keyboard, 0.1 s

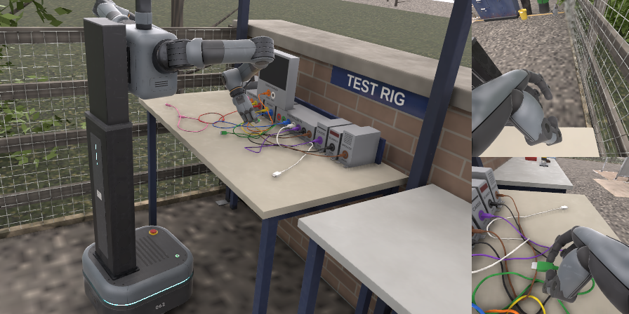R 127 647 1823, 47 88 12, 11 8 -99, 4, tips 16 30 108, 25 57 110, 6 45 63, -14 43 57. L -433 579 2243, -25 88 40, 64 -16 75, 18, tips 17 -22 108, 26 -70 109, 6 -44 75, -13 -40 67. Base. Camera 1568, 3 41 91, 100 -7 0

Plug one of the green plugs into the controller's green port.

R> d10 f1 w19 k1 q1 x4 thumb 1 2 -1 index 0 -2 -1
